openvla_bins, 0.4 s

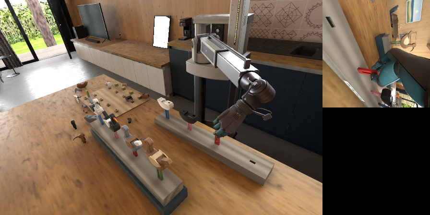R 238 107 736, -32 49 81, -65 51 -56, 5, tips 15 36 122, 23 57 122, 6 55 123, -8 29 68, -17 31 60. Base. Camera 1541, -11 -83 -54

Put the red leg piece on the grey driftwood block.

128 131 130 128 128 128 0 128 128 128 128 128 128 128 128 128 128 128 128 128 128 128 128 128 128
